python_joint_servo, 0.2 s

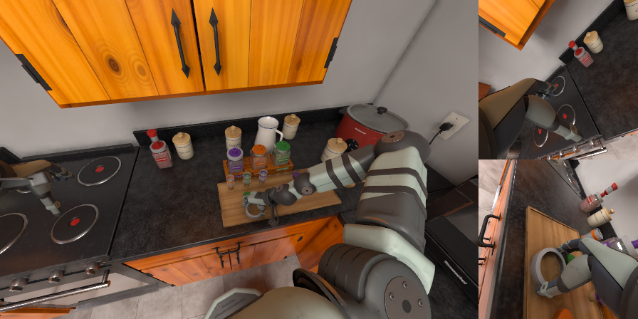R joints 119 63 19 129 7 23 -86, 390 -230 25, 1 0 -100, 83 56 1, 67, tips 12 -2 104, 20 77 105, 5 78 105, -8 34 55. L joints 170 35 31 119 48 -16 -18, 472 230 350, 0 0 -100, -100 0 0, 81, tips 13 10 103, 18 -89 104, 3 -89 105, -11 -90 102. Torso joints 825. Base. Camera 126 -35 668, 62 -29 -73, -43 -90 0
right.servo_j([2.071, 1.097, 0.334, 2.254, 0.120, 0.409, -1.494])
right.gripper.move(0.067)
right.move_thumb(0.012, -0.002, 0.104)
right.move_index(0.020, 0.077, 0.105)
right.move_middle(0.005, 0.078, 0.105)
right.move_ring(-0.008, 0.034, 0.055)
left.servo_j([2.962, 0.611, 0.533, 2.071, 0.830, -0.282, -0.323])
left.gripper.move(0.081)
left.move_thumb(0.013, 0.010, 0.103)
left.move_index(0.018, -0.089, 0.104)
left.move_middle(0.003, -0.089, 0.105)
left.move_ring(-0.011, -0.090, 0.102)
torso.move(0.825)
base.move(0.000, 0.000, 0.000)

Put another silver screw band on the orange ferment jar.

right.servo_j([2.164, 1.115, 0.315, 2.281, 0.184, 0.376, -1.467])
right.gripper.move(0.051)
right.move_thumb(0.013, 0.023, 0.103)
right.move_index(0.019, 0.065, 0.105)
right.move_middle(0.005, 0.067, 0.104)
right.move_ring(-0.008, 0.034, 0.052)
left.servo_j([2.964, 0.611, 0.533, 2.072, 0.831, -0.282, -0.322])
